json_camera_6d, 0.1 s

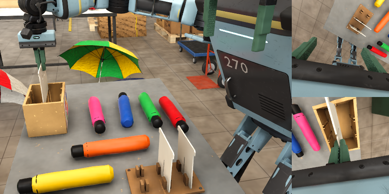R -356 -103 990, -1 91 42, -97 8 -21, 2. L 153 -109 518, -1 91 42, -50 -37 78, 110. Base. Camera 548, 1 -91 -42
{"right": {"position": [-0.356, -0.103, 0.990], "rotation": [0.224, 0.413, -0.883, -0.975, 0.083, -0.208], "gripper": 0.002}, "left": {"position": [0.153, -0.109, 0.518], "rotation": [-0.866, 0.206, -0.455, -0.500, -0.369, 0.783], "gripper": 0.110}, "base": [0.000, 0.000, 0.000]}

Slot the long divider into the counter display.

{"right": {"position": [-0.356, -0.077, 1.002], "rotation": [0.225, 0.412, -0.883, -0.974, 0.082, -0.209], "gripper": 0.000}, "left": {"position": [0.153, -0.109, 0.518], "rotation": [-0.866, 0.206, -0.455, -0.500, -0.369, 0.783], "gripper": 0.110}, "base": [0.000, 0.000, 0.000]}
